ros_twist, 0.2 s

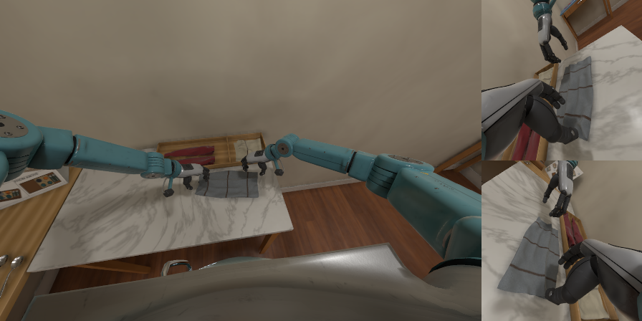R 487 -118 938, 0 0 -100, 50 87 0, 55, tips 15 12 124, 21 82 125, 4 83 125. L 457 126 937, 0 0 -100, -50 87 0, 55, tips 15 -12 124, 21 -82 125, 4 -82 126. Base. Camera 97 -10 1535, 60 -8 -79, -13 -99 0

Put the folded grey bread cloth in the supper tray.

right_twist: {linear: {x: 0.015, y: 0.018, z: -0.005}, angular: {x: 0.00, y: 0.00, z: 0.14}}
right_gripper: {position: 0.057}
right_thumb: {thumb_x: 0.002, thumb_y: -0.005, thumb_z: 0.000}
right_index: {index_x: 0.000, index_y: 0.000, index_z: 0.000}
right_middle: {middle_x: 0.000, middle_y: 0.000, middle_z: 0.000}
left_twist: {linear: {x: -0.008, y: -0.024, z: -0.002}, angular: {x: 0.00, y: 0.00, z: -0.27}}
left_gripper: {position: 0.057}
left_thumb: {thumb_x: 0.000, thumb_y: 0.000, thumb_z: 0.000}
left_index: {index_x: 0.000, index_y: -0.006, index_z: 0.000}
left_middle: {middle_x: 0.000, middle_y: -0.005, middle_z: 0.000}
cmd_vel: {linear: {x: 0.000, y: 0.000}, angular: {z: 0.00}}
